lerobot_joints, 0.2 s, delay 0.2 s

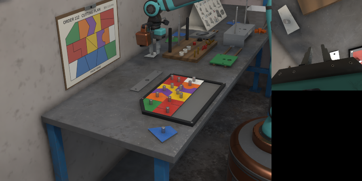R joints 1 7 103 0 70 -76, 712 -11 855, 0 1 -100, -96 27 0, 30. Base. Camera 187 1612 1465, 33 -84 -44, -94 -35 -4
{"j1.pos": 1.1, "j2.pos": 7.0, "j3.pos": 102.7, "j4.pos": 0.5, "j5.pos": 70.1, "j6.pos": -75.9, "grip.pos": 27, "forward.pos": 0.0, "left.pos": 0.0, "turn_left.pos": 0.0}

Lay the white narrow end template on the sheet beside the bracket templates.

{"j1.pos": 9.2, "j2.pos": 12.0, "j3.pos": 97.0, "j4.pos": -0.1, "j5.pos": 71.0, "j6.pos": -88.6, "grip.pos": 27, "forward.pos": -0.1, "left.pos": 0.0, "turn_left.pos": 0.0}
